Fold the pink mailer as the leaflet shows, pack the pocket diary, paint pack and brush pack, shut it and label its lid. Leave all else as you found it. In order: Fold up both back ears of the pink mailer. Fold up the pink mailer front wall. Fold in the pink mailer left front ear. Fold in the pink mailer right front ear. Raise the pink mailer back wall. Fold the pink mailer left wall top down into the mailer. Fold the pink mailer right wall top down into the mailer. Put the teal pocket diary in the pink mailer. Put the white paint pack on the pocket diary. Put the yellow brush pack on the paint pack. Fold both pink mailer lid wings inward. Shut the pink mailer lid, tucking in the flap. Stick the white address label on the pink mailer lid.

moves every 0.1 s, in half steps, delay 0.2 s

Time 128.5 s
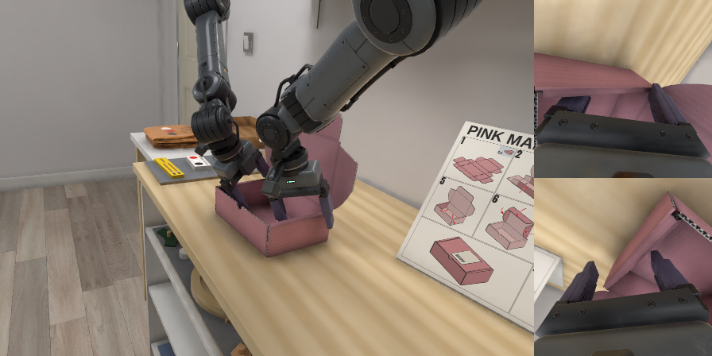C520 R528589426535593516408530526083e536490348 L501591471545581539555441559086e463487516

R497502512484450473500
R493512509479460482500 L486526495
R493514509481470488500 L484528499
R496512500487482493500 L482530498
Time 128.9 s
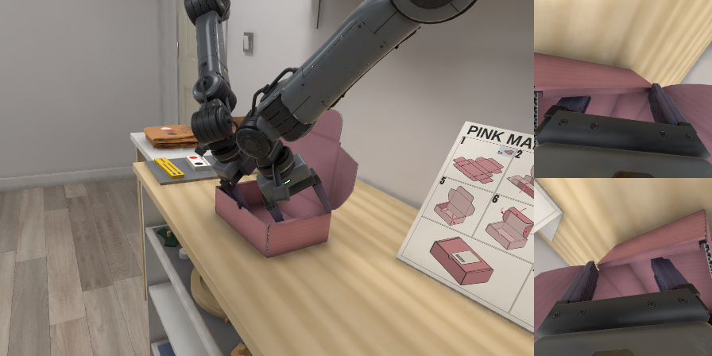C520 R527588430548584526416553486083e546481363 L501591471545580539555441559086e463487516

R501506490492492497500 L482530498
R506500482
R508498475
R510498473
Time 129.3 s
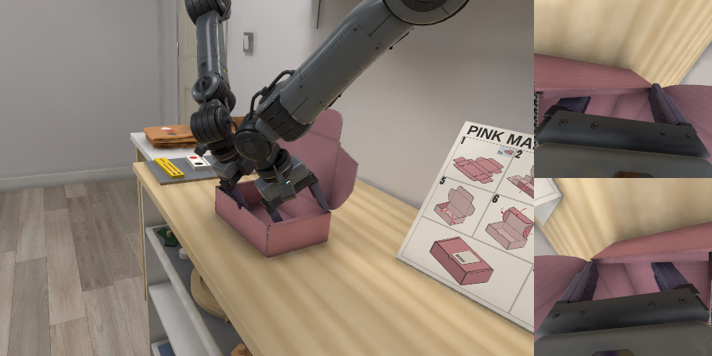C520 R527589431549584525421554473083e545482368 L500591471546580539554441559086e463487516

R510498475496500498500
R506498480
R506500478
R506506478
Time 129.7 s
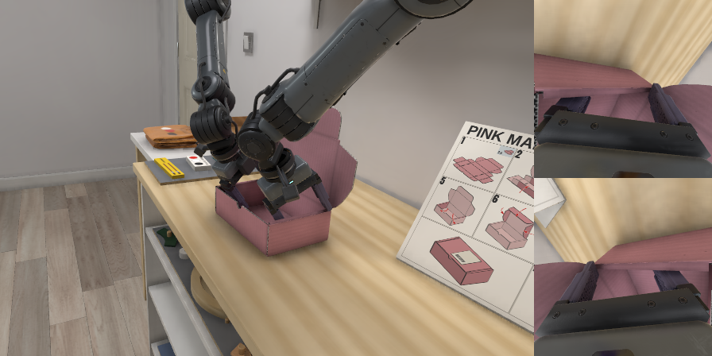C520 R528588429548584526420554474084e547480367 L500591471546580538554441560086e463487516

R506514478
R504520478
R500526478
R498530476
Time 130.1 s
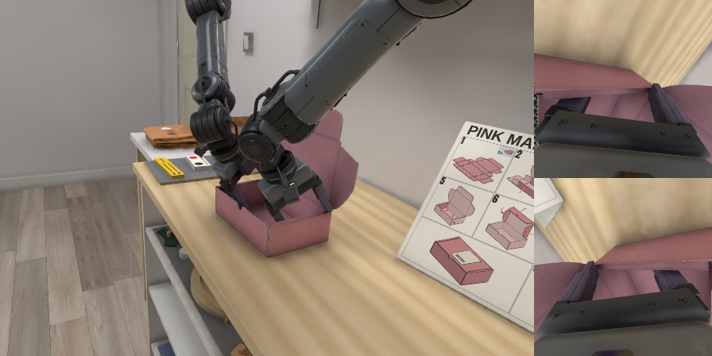C520 R528589429548584527420554474083e547480367 L500591471546580538554441559086e463487516

R498532476
R496532474
hold
R496530474
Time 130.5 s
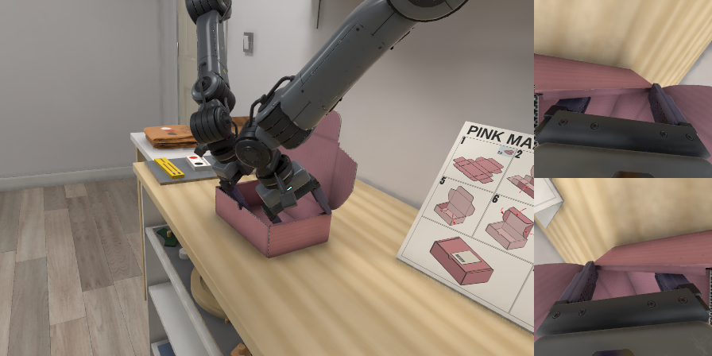C520 R528591429551582527422557475085e545481369 L500591471546580538554441559086e463487515

hold
hold
R491524485 L486524499
R488518495 L490518497
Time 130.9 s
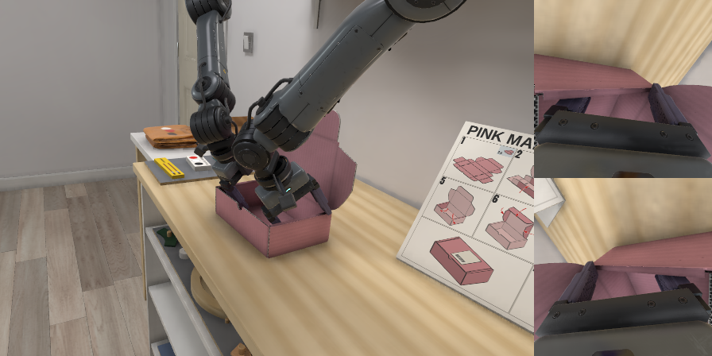C520 R528591429552581527423558475086e545481371 L500591471546580538554441559086e463487515

L492510497
R488518495 L494504496
L495496490493502509503
L494486481
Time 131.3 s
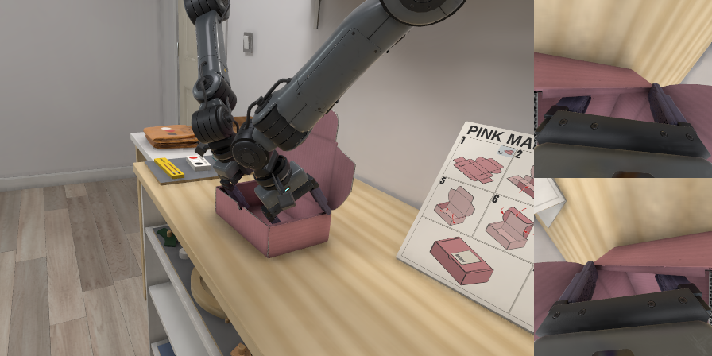C520 R528591429553581526423558474086e545482370 L501591471545581538555442560085e463487516

L490470475496500506504
L486458473496500506500
L486464477489502513500
L489472487482506523500e420520521
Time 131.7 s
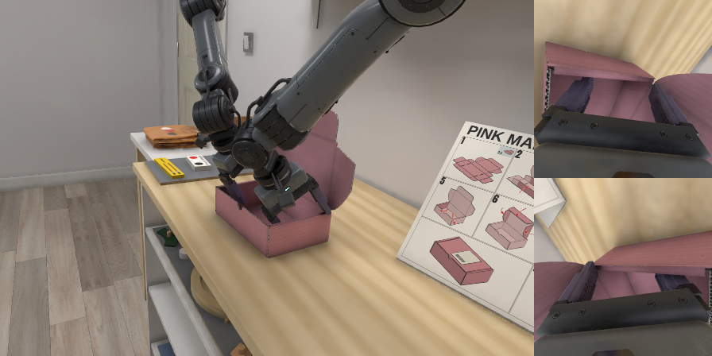C520 R528591429553581525423558474086e544482370 L500586467542584535557446561088e459487518

L490476495478506526500e411528506
L490476499478506528500e417534487
L479476512477508530500e432532478
L468478527477510530500e453520486
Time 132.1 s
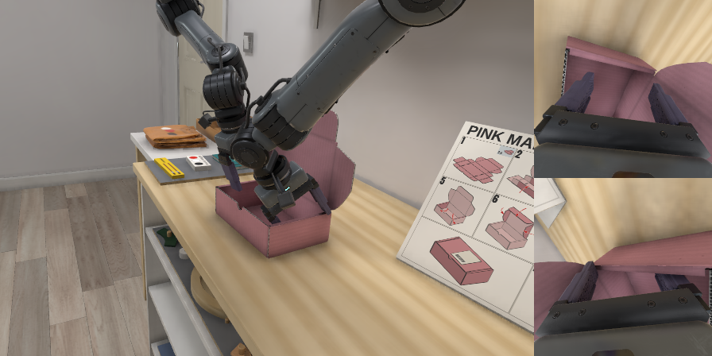C520 R528591429553581525423558474085e544482370 L498579464528594522567465565087e444491522

L453488552484508523500e458496517
L444500571491508515500e450472544
L437508581495508512500e437462551
L437510581495508510507
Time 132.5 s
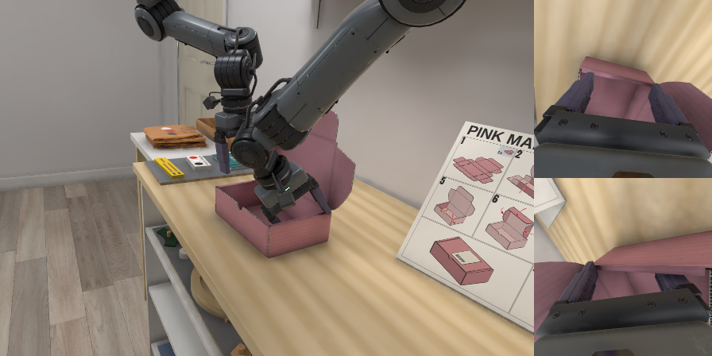C520 R528591429553581525423558474085e544482370 L490575472510599507576488564087e431495521

L445512586495508508500
L456512589496508506500
L475514582497506506500
L492516576
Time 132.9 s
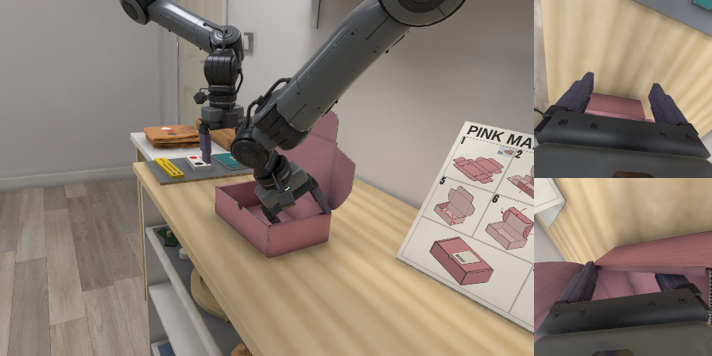C520 R528591429553581525423558474085e544482370 L478577491504600503581495559090e418485532

L504518577
L505520587500502502500
L506520595498504502500
L506522599
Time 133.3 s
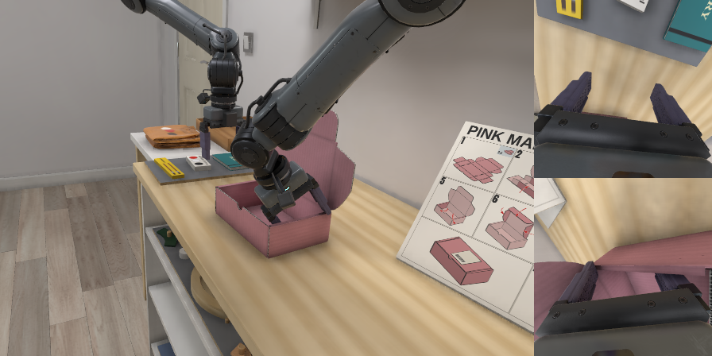C520 R528591429553581525423558474085e544482370 L477581509502600502582498557094e414478537

L506522599500502500500
L508522599500504502500
L506520593
L505518581500502502500
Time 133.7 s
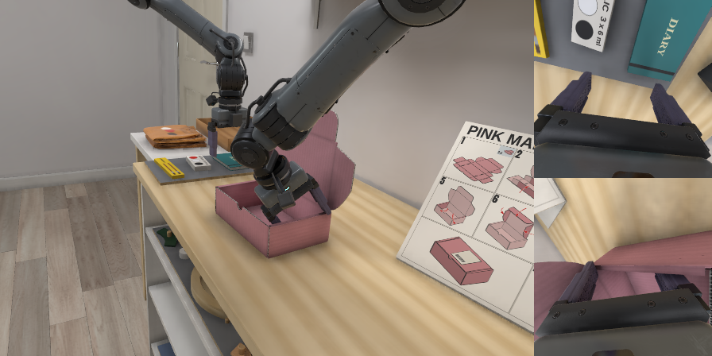C520 R528591429553581525423558474085e544482370 L479586531501600500584499555094e415475540

L502516566
L504512552500502500500
L499506532
hold
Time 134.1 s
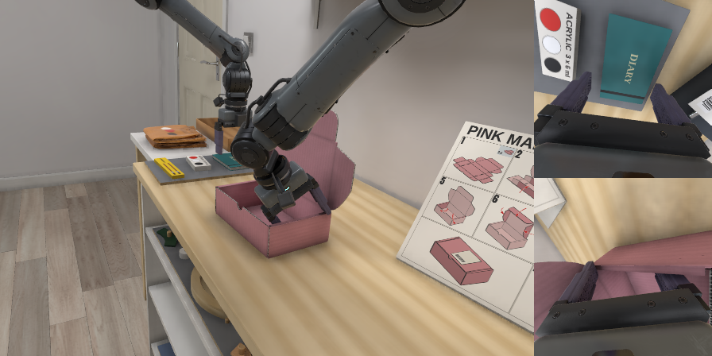C520 R528591429553581525423558474085e544482370 L481589548500600500585500553094e421475540

L496502500
hold
hold
hold
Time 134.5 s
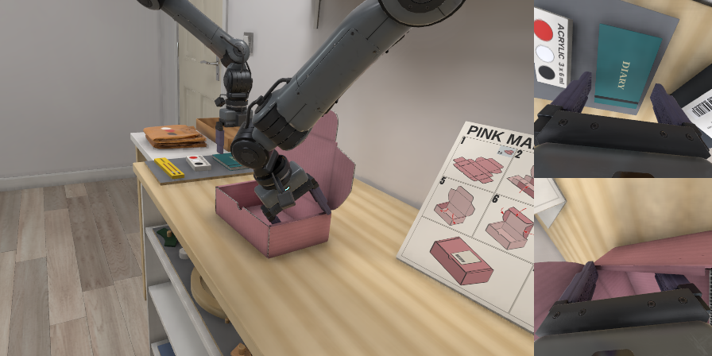C520 R528591429553581525423558474085e544482370 L481590550500600500585500553094e422475540

R491514493 L492506499507502489500
R493510493 L488510499514502479500
R492508495495498508503 L484516497514502479500
R490502497 L492520497512502481500
R484496499497500508500 L494522499
